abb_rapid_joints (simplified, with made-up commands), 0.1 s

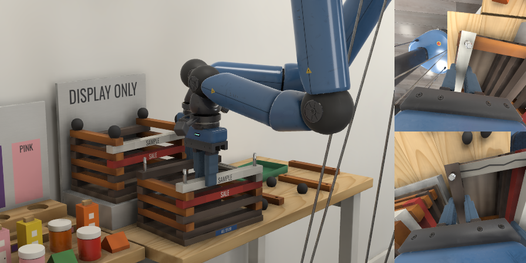R joints -39 22 73 0 -95 -45, 461 91 938, 0 0 -100, -100 10 0, 23. L joints -2 -17 119 0 -101 -93, 325 204 938, 0 0 -100, 100 -10 0, 23. Torso joints 830. Base. Camera -595 1233 1323, 66 -72 -19, -74 -68 -1
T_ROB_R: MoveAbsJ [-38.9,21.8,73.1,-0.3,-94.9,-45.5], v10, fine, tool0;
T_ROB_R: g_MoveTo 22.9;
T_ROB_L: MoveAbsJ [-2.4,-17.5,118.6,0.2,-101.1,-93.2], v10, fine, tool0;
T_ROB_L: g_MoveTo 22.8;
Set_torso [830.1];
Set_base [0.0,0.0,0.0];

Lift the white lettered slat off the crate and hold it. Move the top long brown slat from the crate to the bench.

T_ROB_R: g_MoveTo 0.3;
T_ROB_L: MoveAbsJ [-2.3,-17.4,118.5,0.3,-101.1,-93.3], v10, fine, tool0;
T_ROB_L: g_MoveTo 0.0;
